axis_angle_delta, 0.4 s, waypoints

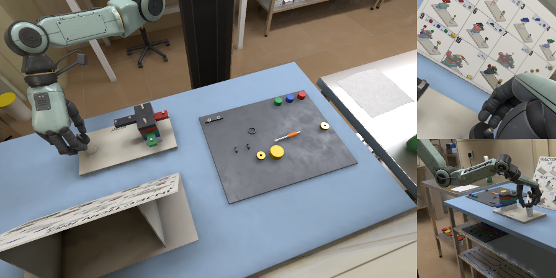R 689 -204 88, 0 -2 -100, 94 34 0, 40, tips 19 27 148, 31 85 150, 8 87 150, -13 48 80. Base. Camera 936 246 600, -51 -14 -85, -20 98 -4

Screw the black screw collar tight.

position: 0.0 0.1 0.0; rotation: 0.03 0.02 1.00 29.9; gripper: 4.0; thumb: 0.0 0.0 0.0; index: 0.0 0.0 0.0; middle: 0.0 0.0 0.0; ring: 0.0 0.0 0.0
base: 0.0 0.0 0.0
